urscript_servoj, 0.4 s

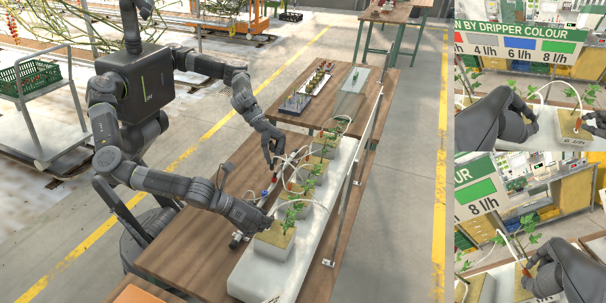R joints 63 43 -53 55 90 -37 38, 706 -315 196, 30 75 -59, 91 -42 -7, 5, tips 15 32 124, 16 61 126, 6 44 74, -10 40 66, -22 39 59. L joints 87 -1 -83 61 44 -58 108, 652 -148 274, 24 -59 -77, -93 -38 1, 0, tips 15 -36 125, 17 -53 126, 6 -44 68, -10 -41 61, -22 -40 55. Torso joints 336. Base. Camera 953 -1012 917, -40 73 -56, 88 47 -1
servoj([1.0962, 0.7445, -0.9227, 0.9658, 1.5667, -0.6441, 0.6666]) # right
rq_move(241) # right
set_thumb([0.015, 0.032, 0.124]) # right
set_index([0.016, 0.061, 0.126]) # right
set_middle([0.006, 0.044, 0.074]) # right
set_ring([-0.010, 0.040, 0.066]) # right
set_little([-0.022, 0.039, 0.059]) # right
servoj([1.5202, -0.0210, -1.4513, 1.0618, 0.7653, -1.0167, 1.8861]) # left
rq_move(255) # left
set_thumb([0.015, -0.036, 0.125]) # left
set_index([0.017, -0.053, 0.126]) # left
set_middle([0.006, -0.044, 0.068]) # left
set_ring([-0.010, -0.041, 0.061]) # left
set_little([-0.022, -0.040, 0.055]) # left
set_torso([0.336])
set_base([0.000, 0.000, 0.0000])

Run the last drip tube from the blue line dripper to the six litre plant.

servoj([1.1008, 0.7473, -0.9264, 0.9753, 1.5582, -0.6460, 0.6818]) # right
rq_move(243) # right
set_thumb([0.015, 0.033, 0.124]) # right
set_index([0.016, 0.060, 0.125]) # right
set_little([-0.021, 0.039, 0.059]) # right
set_thumb([0.015, -0.046, 0.122]) # left
set_index([0.018, -0.044, 0.123]) # left
set_middle([0.006, -0.044, 0.069]) # left
set_little([-0.021, -0.040, 0.055]) # left
set_base([0.000, 0.000, -0.0001])
